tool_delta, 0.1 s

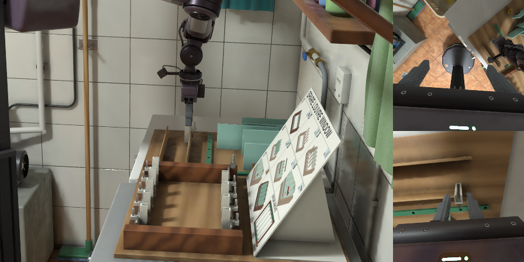R -1 582 1840, 0 100 0, 4 0 100, 30. L -143 190 2022, 0 100 0, 68 0 -74, 110. Base. Camera 669, 1 32 95, 100 -4 0

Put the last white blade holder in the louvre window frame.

R501500504500500500500 L500500500500500500500 B500500500
